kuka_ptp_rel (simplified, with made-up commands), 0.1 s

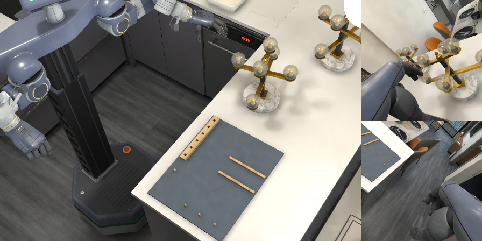R joints 90 90 -36 107 101 -105 12, 342 -372 411, 0 0 -100, 99 15 0, 24, tips 15 20 125, 15 74 126, 6 44 75, -10 40 66, -21 40 59. L joints 88 79 -58 127 47 -99 57, 405 423 332, 23 19 -95, -74 -60 -30, 92, tips 15 7 125, 24 -100 125, 6 -100 125, -10 -40 66, -21 -39 60. Torso joints 703. Base. Camera 1264 -625 1614, -43 41 -80, 76 65 -8

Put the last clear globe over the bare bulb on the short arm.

END
